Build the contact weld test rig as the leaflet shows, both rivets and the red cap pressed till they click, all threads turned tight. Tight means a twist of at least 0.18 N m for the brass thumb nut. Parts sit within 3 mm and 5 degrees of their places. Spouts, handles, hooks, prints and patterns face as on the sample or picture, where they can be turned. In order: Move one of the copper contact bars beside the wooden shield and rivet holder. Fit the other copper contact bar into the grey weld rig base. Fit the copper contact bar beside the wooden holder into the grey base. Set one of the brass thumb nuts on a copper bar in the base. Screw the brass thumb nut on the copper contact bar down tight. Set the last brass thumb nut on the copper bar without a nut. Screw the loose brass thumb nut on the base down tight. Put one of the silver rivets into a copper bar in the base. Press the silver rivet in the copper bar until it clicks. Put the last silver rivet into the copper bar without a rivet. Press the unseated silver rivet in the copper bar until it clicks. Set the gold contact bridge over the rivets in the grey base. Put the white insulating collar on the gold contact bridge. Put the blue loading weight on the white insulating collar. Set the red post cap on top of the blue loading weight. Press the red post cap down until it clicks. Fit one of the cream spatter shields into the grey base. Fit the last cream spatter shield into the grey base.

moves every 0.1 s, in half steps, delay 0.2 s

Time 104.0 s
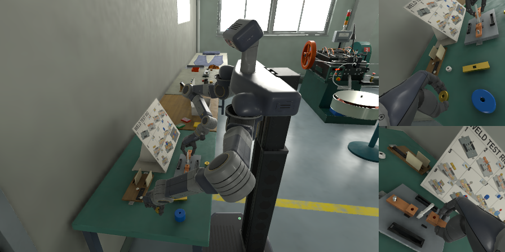C528 R495685507500600500401500516018t515530624i523562626m506563625r490542556l478542551e500613575 L462685406500600500555500417020t513472624i523436625m506436625r490456555l478458551e521585344

hold
R500500500497498500500e513500507
R500504500496498501500e526508517
R501506501e538520521
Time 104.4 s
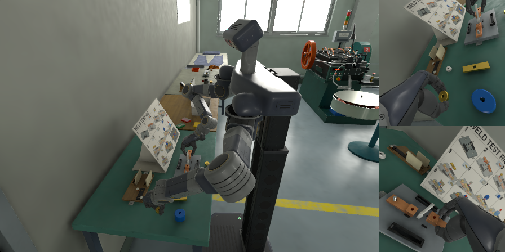C528 R495685507500600500401500515018t515530624i523562626m506563625r490542556l478542551e500613575 L462685406500600500555500417020t514471624i523436625m506436625r490456555l478458551e521585344

R503506500e548532519
R501504501e558536520
R501504501e560534519
Re538522509
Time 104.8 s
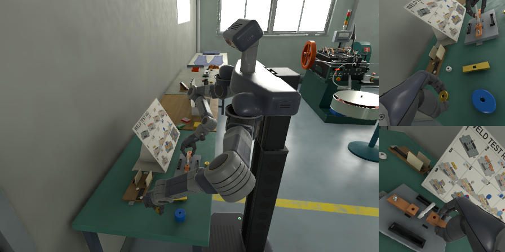C528 R495687507500600498401500515018t515530624i523562626m506563625r490542556l478542551e508618579 L462685406500600500555500417020t514471624i523436625m506436625r490456555l478458551e521585344

hold
hold
hold
hold
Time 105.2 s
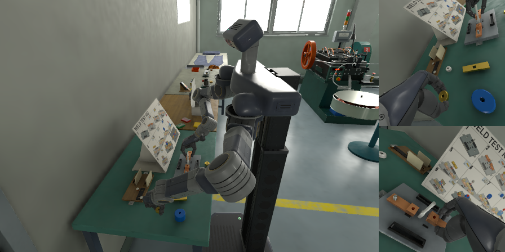C528 R495687507499600498401500515018t516530625i523562626m506563625r490542556l478542551e516623581 L462685406500600500555500417020t514471624i523436625m506436625r490456555l478458551e521585344

R503490500
R503484500
R501486501
R501492501t501521493i499488496m499491496r500501500
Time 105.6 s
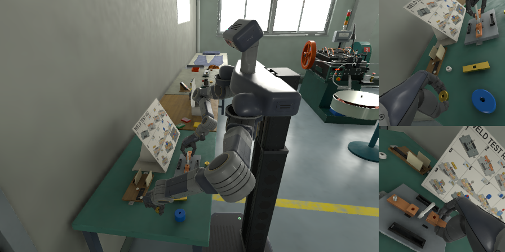C528 R495686507499600498401500515018t516530625i523562626m506563625r490542556l478542551e516623581 L462685406500600500555500417020t514471624i523436625m506436625r490456555l478458551e521585344

hold
hold
hold
hold
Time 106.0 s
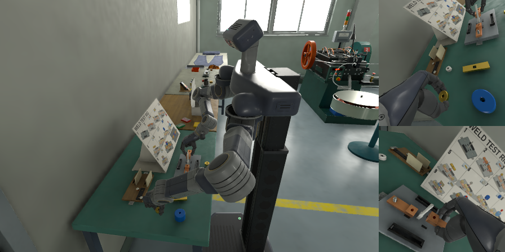C528 R495685507499600498401500515018t515530624i524562626m506563625r490543556l478542551e516622581 L462685406500600500555500417020t514471624i523436625m506436625r490456555l478458551e521585344

hold
hold
hold
R501498499
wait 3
R503498500497502500500
R503500500496502499500 Lt503480494m500509496
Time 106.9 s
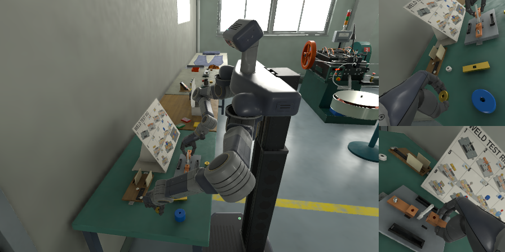C528 R495685507499600498401500515018t515530624i524562626m506563625r490543556l478542551e516622581 L462685406500600500555500417020t514471624i523436625m506436625r490456555l478458551e521585344

R503502500
R503504500
R503506500
R501506501
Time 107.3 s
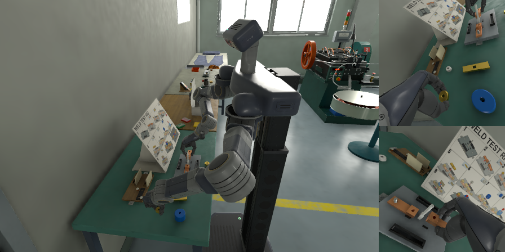C528 R495685506500600496401501516018t515530624i524562626m506563625r490543556l478542551e517622582 L462685406500600500555500417020t515472624i523436625m506437625r490456555l478458551e521585344

R501506501t503521493
R501506501e510506498
hold
hold
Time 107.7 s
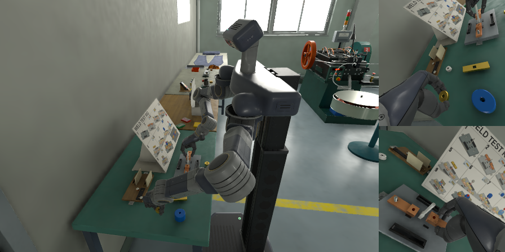C528 R495687506500600496401501516018t515530624i524562626m506563625r490543556l478542551e517623581 L462685406500600500555500417021t515472624i523436625m506437625r490456555l478458551e521585344

hold
R501490499
R501484499
R501486499
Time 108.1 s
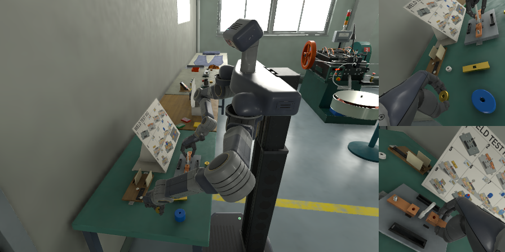C528 R495687507500600496401501516018t515530625i524562626m506563625r490543556l478542551e518623582 L462685406500600500555500417021t515472624i523436625m506437625r490456555l478458551e521585344

R501492501
hold
hold
hold
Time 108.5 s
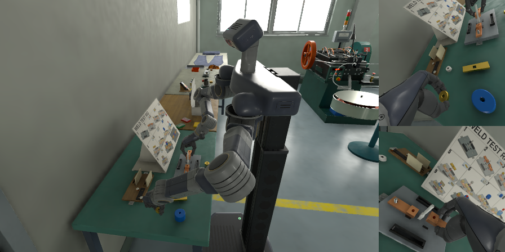C528 R495685506500600496401501516018t515530625i524562626m506563625r490543556l478542551e518623582 L462685406500600500555500417021t515472624i523436625m506437625r490456555l478458551e521585344

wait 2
R503498503
R504498504499500501500e496490504
R503500503e509498506
R501502501499500501500e523510505
Re520510503
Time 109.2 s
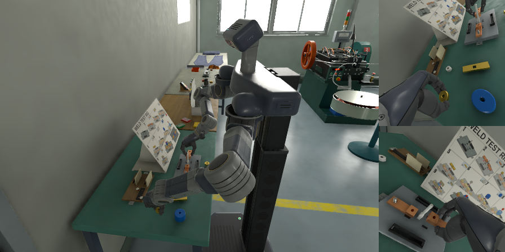C528 R495685507500600496401500516018t515530625i524562626m506563625r490543556l478542551e518622582 L462685406500600500555500417021t515472624i523436625m506437625r490456555l478458551e521585344

R500498500
hold
Lt501480494i499511497
hold
